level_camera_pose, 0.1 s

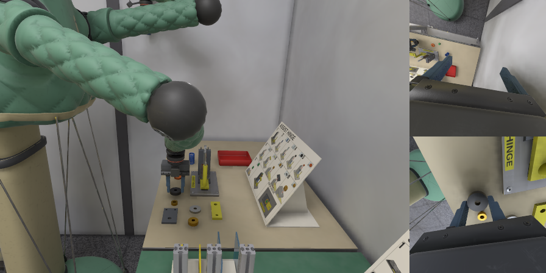R -100 568 961, 0 100 0, 100 0 3, 45. L -315 -38 1563, 0 100 0, -2 0 100, 110. Base. Camera 602, 1 33 94, 100 -3 0
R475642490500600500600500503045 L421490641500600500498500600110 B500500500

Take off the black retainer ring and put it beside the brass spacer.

R475646490500600500600500503035
